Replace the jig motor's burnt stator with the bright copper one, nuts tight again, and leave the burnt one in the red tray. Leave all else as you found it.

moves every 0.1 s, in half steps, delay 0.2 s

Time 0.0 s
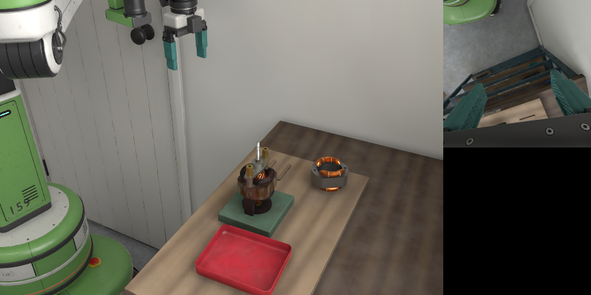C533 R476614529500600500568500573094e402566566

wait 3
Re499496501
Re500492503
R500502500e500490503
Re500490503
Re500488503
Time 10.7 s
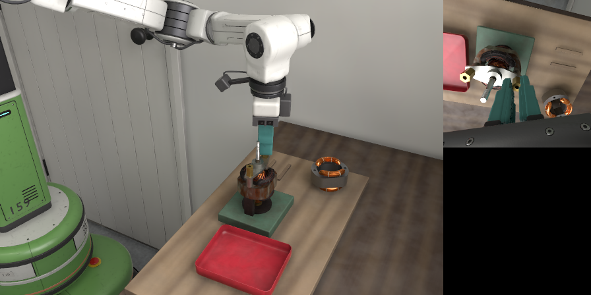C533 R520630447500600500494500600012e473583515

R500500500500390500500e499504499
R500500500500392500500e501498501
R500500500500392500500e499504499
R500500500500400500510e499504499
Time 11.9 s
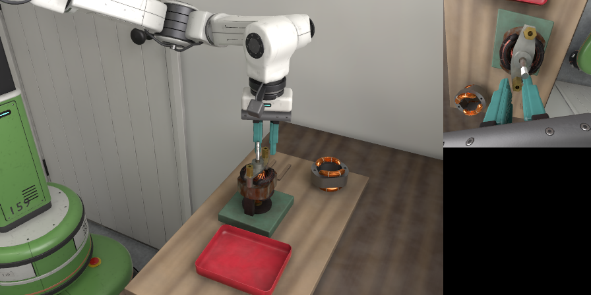C533 R520630447500600500401500513019e473584514

R500500500500546500500e507482505
R500500500500590500500
R500498500500610500500e512466511
R499498499500612500500
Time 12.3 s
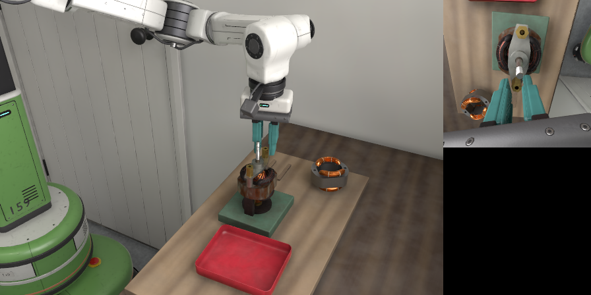C533 R519630447500600500406500534019e473583515

R500498500500612500500
R500500500500610500500e508472506
R500500500500610500500
R500500500500612500500
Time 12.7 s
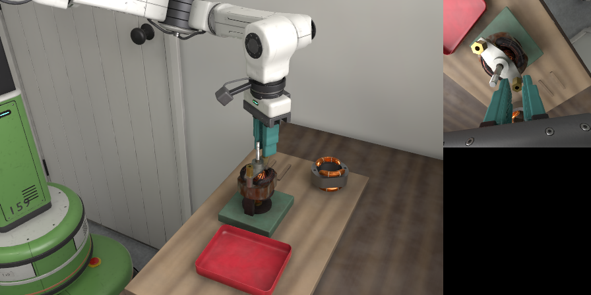C533 R519630447500600500469500595019e475576517

R500500500500612500500e508474503
R500498500500610500500
R500498500500610500500
R497500500500612500500e507478502
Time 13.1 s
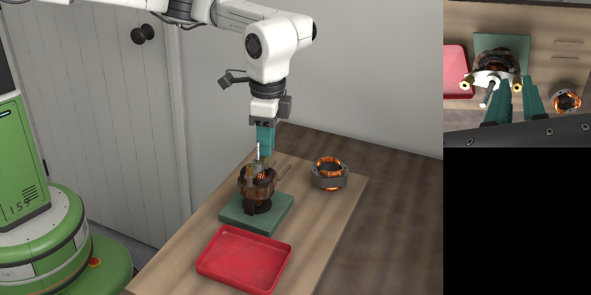C533 R520630447500600500547500588019e477570518

R499500499500612500500
R500500500500612500500
R500498500500610500500e506480500
R500498500500610500500
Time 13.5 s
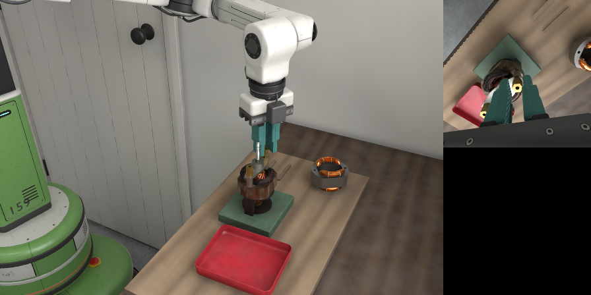C533 R519630447500600500596500527019e478566519

R500500500500612500500
R500500500500612500500e506482498
R499500501500610500500
R500498500500610500500
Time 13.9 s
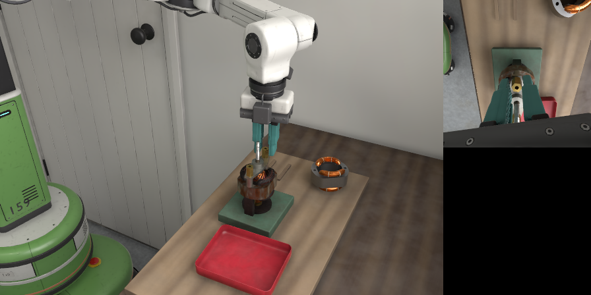C533 R520630447500600500591500458019e479564519

R500500500500612500500e504484499
R500500500500612500500
R499500501500610500500
R499500501500610500500e503486500
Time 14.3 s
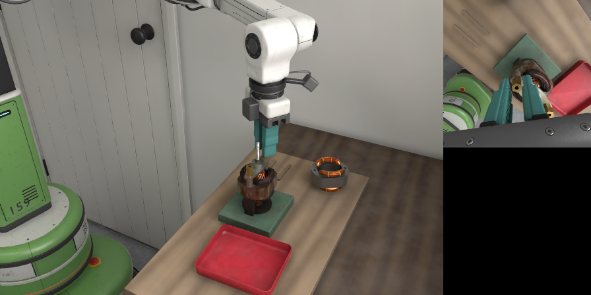C533 R520631447500600500533500405019e480560519

R500500500500612500500
R500498500500604500500
R500498500500566500500
R500498500500526500500
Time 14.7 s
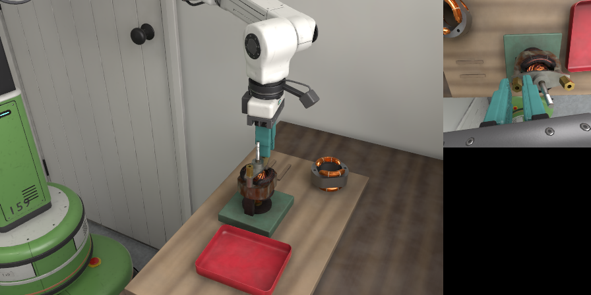C533 R519631447500600500448500415019e480557518

hold
R500500500500500500481
hold
hold
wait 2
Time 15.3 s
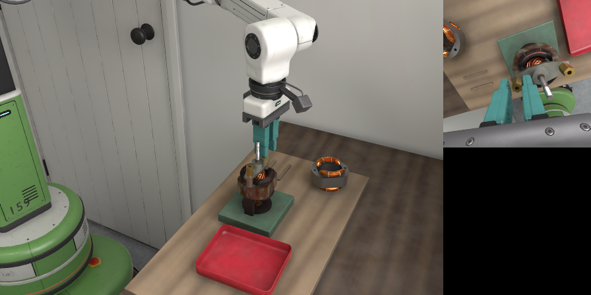C533 R520631447500600500438500422019e480557518

hold
R500498500500492500500
R500498500500454500500e500500500
R500498500500414500500
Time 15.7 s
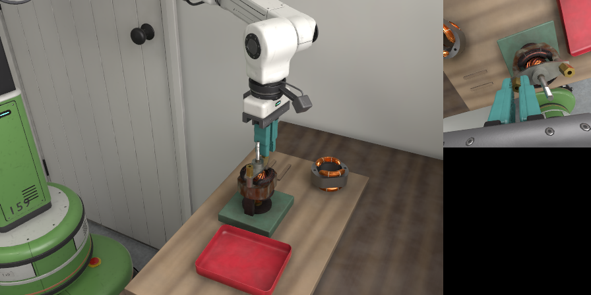C533 R520631447500600500438500421012e480557518

R500498500500394500500e497508503
R500498500500390500500
R500498500500390500500e499510499
R500498500500388500500
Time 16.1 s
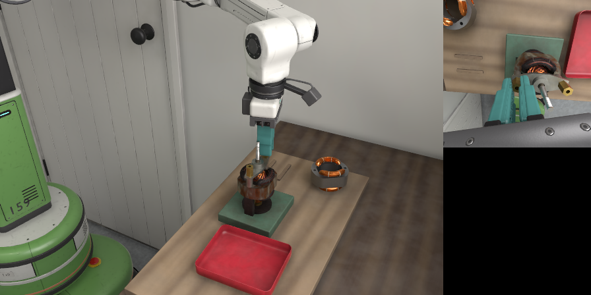C533 R520631447500600500485500401012e480558518

R500498500500388500500
R500498500500388500500e497512500
R500498500500390500500
R500498500501390499500
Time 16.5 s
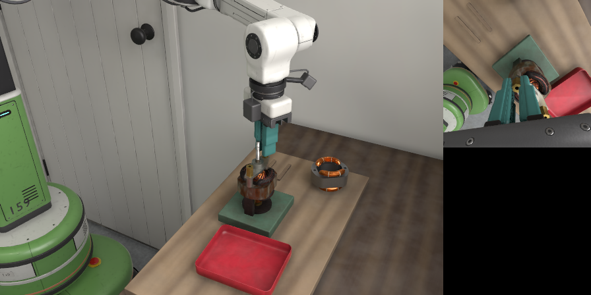C533 R520631447500600500561500420012e479561519

R500498500501388499500e497514500
R500498500500388500500
R500498500500390500500e496514501
R500498500500390500500
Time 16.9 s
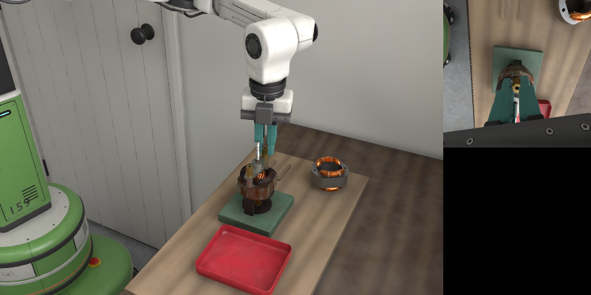C533 R519630447500600501600500499012e478565518

R500498500500388500500
R500498500501388499500e494518500
R500498500501388499500
R500498500500390500500e495518497
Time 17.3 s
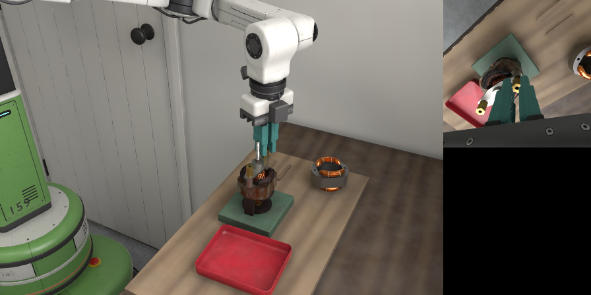C533 R519630447499600500577500564012e478569518

R500498500499390499500
R500498500499388499500e493520498
R500498500500388500500
R500498500500388500500
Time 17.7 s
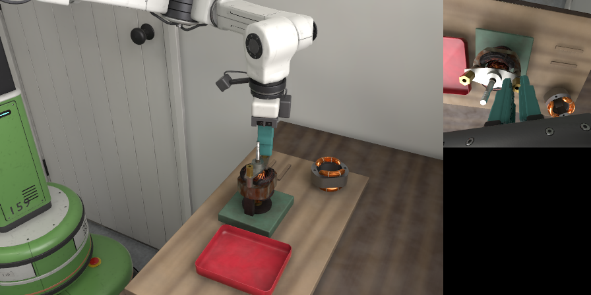C533 R519630447500600500508500600012e476573518

R500498500500390500500e492526494
R500498500500390500500
R500498500500388500500e490524495
R500498500501396499510
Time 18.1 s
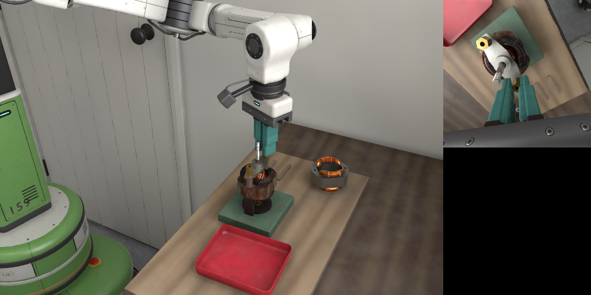C533 R519630447500600500433500575012e475578516

R500498500501434499507
R500498500500474500500
hold
hold
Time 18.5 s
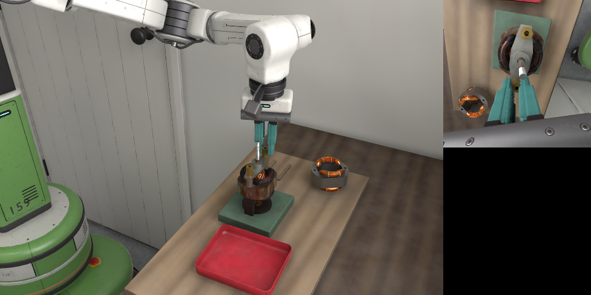C533 R519630447500600501401500516012e473583515

hold
hold
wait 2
R500500500500546500500
R500500500499590499500e506476510
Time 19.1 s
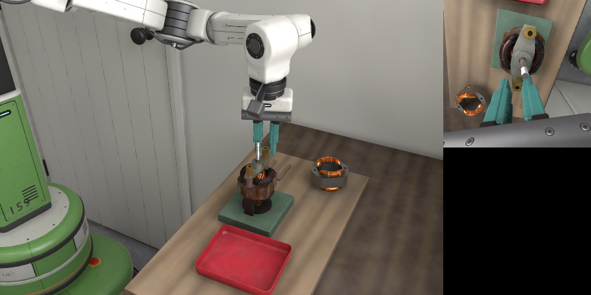C533 R520630447500600500401500514019e473583515

R500500500499610499500
R499498501500610500500
R499500501501610501500e509470508
R500500500500612500500
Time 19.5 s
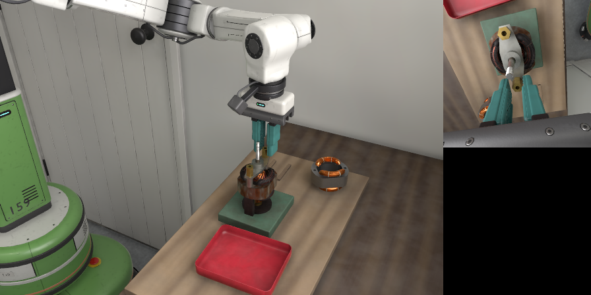C533 R520630447500600500427500569019e475578517

R500500500500612500500
R499500499500610500500e508474506
R500498500500610500500
R499498501500612500500
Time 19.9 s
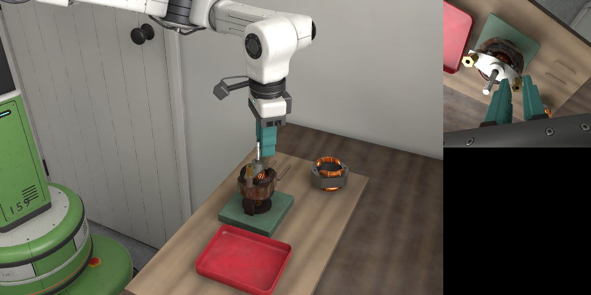C533 R519631447500600500499500600019e476573518

R500498500500612500500e505478503
R500500500500612500500
R500498500500610500500
R499500501500610500500e507478499
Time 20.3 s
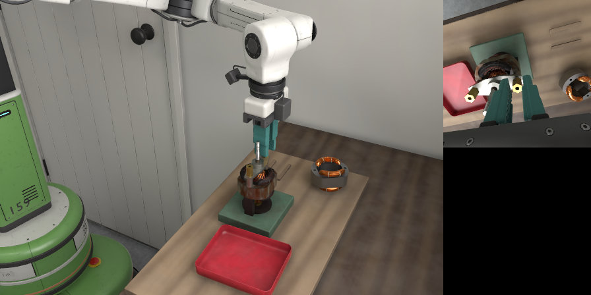C533 R520630447500600500571500570019e478568519

R500500500500612500500
R500500500501612499500
R499500499500610500500e504482502
R499498499500610500500
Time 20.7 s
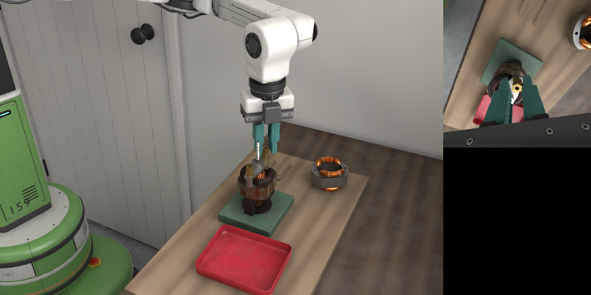C533 R520631448500600500600500507019e478565519

R500498500500612500500
R500498500500612500500e504484499
R499500501500610500500
R500500500500610500500
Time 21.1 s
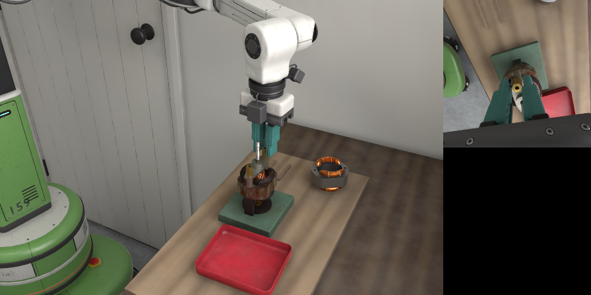C533 R519630447500600500574500433019e479562519

R500500500500612500500e503486500
R500500500500612500500
R499500501500610500500
R500498500500604500500e501488501
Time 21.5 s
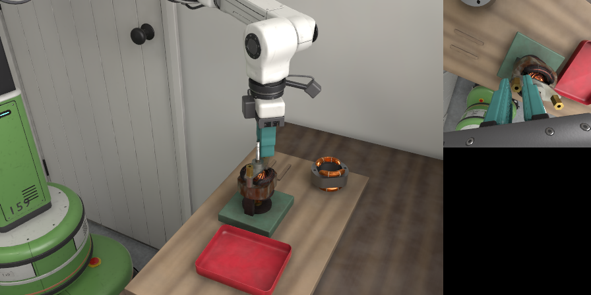C533 R519631447500600500503500400019e480559519

R500498500500566500500
R500500500500526500500
hold
R500500500500500500481
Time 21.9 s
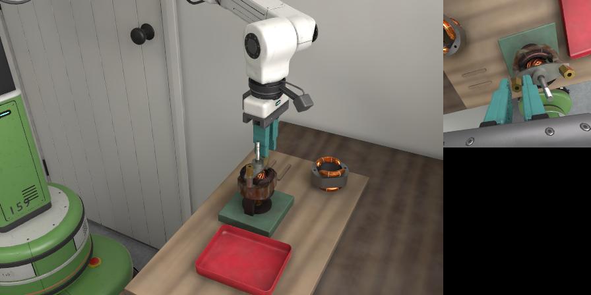C533 R519630447500600500439500421019e480557518

R500498500
hold
hold
hold
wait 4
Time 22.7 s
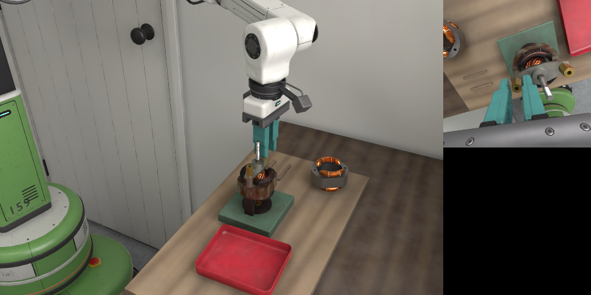C533 R519631447500600500438500421018e481557518

hold
R500500500500492500500
R500500500500456500500
R500500500500414500500e499506501
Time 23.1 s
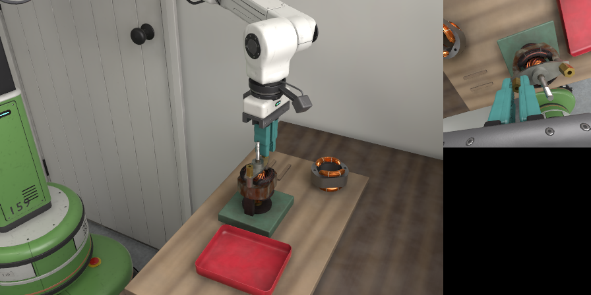C533 R520631447500600500438500421012e481557518

R500500500500394500500
R500500500500390500500
R500500500500388500500e496510504
R500500500500388500500
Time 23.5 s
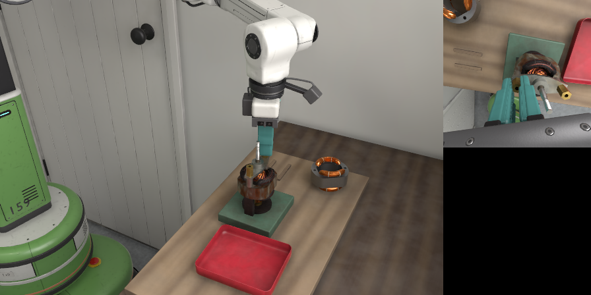C533 R520631447500600500494500400012e480558518

R500500500500390500500
R499500499499390499500e496516501
R499500499499388499500
R499500499500388500500e497512500
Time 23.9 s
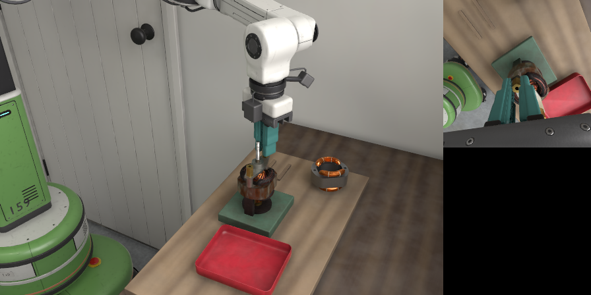C533 R520631447500600500568500426012e480561519

R500500500500388500500
R500500500500390500500
R500500500500390500500e496518498
R500500500500388500500
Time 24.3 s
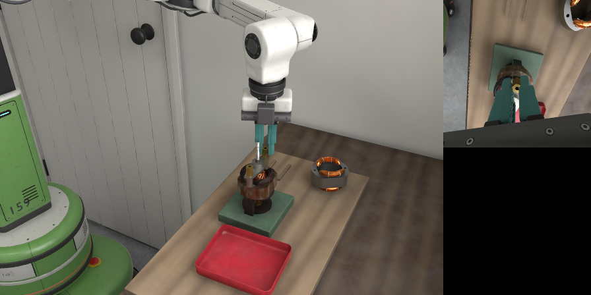C533 R520630447500600500600500498012e479564519

R500500500499388499500e496516498
R500500500499388499500
R500500500500390500500
R500500500500390500500e495522497
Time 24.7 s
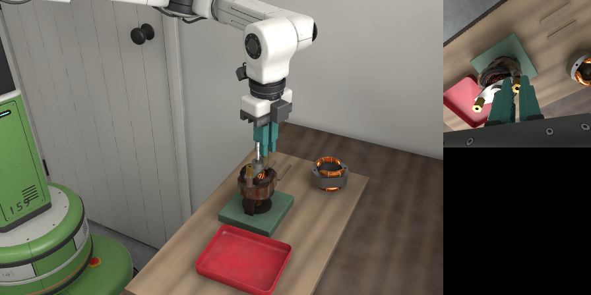C533 R519630447500600500570500571012e478568518

R500500500500388500500
R500500500499388499500e493522498
R500500500499388499500
R500500500500390500500e492524497
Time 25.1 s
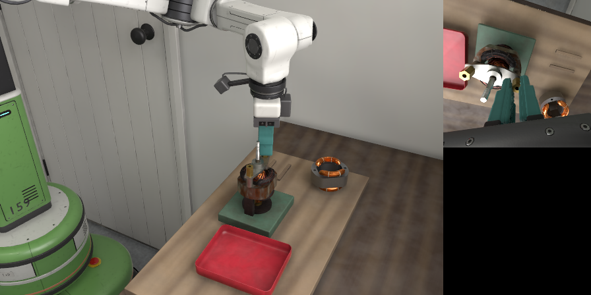C533 R519630447500600500488500599012e476573518

R500500500500390500500
R500500500500388500500e492526491
R500500500499388499500
R500500500499396499510e491526492
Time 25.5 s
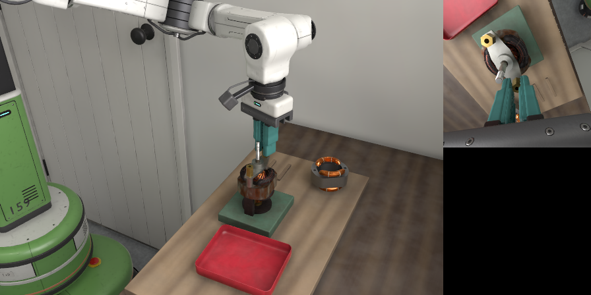C533 R519630447500600500420500560012e475579516

R500500500500434500507
R500500500500474500500
hold
hold
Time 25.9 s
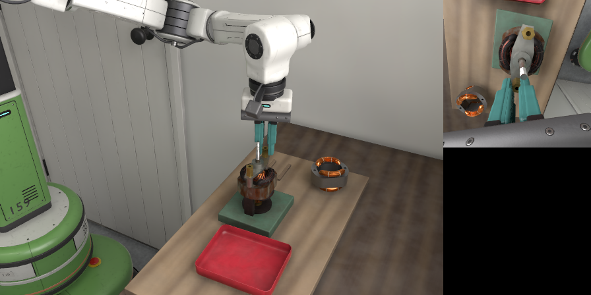C533 R520630447500600501401500514014e473582515

hold
hold
hold
R500498500499546501500
R500498500499590501500e508474509
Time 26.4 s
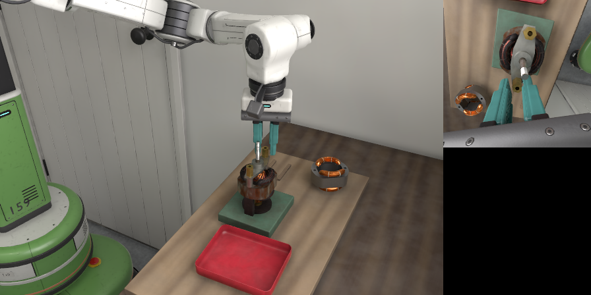C533 R520631447500600500401500514019e473583515

R499498501500610500500
R497500500500610500500
R499500499500612500500e509472508
R500500500500612500500
